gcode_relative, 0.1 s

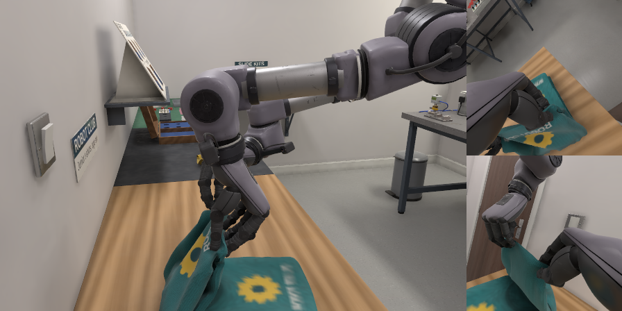R 536 31 203, 22 63 -75, 71 43 56, 3, tips 13 33 124, 21 50 126, 5 53 127, -11 48 122, -28 48 109. L 522 178 200, 42 3 -91, 90 13 42, 2, tips 16 -34 125, 21 -52 126, 5 -50 126, -11 -48 122, -28 -49 110. Base. Camera 506 670 501, 0 -95 -31, -100 0 -1

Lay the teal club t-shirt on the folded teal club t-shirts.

T1 G91 G1 X-6.3 Y0.0 Z-4.6 A0.4 B0.5 C-0.5 S0.0
T2 G91 G1 X-7.0 Y-1.1 Z-4.3 A-0.6 B0.5 C0.1 S0.0
